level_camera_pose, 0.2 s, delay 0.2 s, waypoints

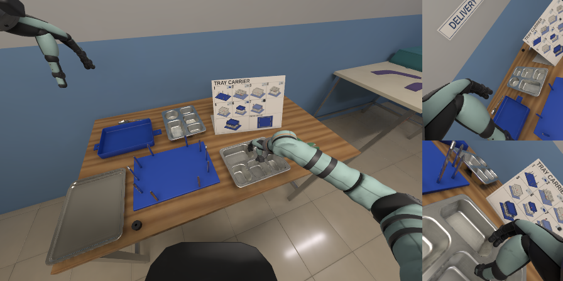R 199 532 390, 0 100 0, -34 0 94, 44, tips 13 11 104, 18 68 106, 4 68 105. L -312 139 336, 0 100 0, 0 0 -100, 81, tips 13 10 103, 18 -89 104, 3 -90 105. Base. Head 0 42. Camera 608, 0 74 67, 100 0 0
R550633348500600500466500594044t500500500i500500500m500500500 L422535334500600500500500400081t500500500i500500500m500500500 B500500500 E500500

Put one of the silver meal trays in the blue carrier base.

R550641348
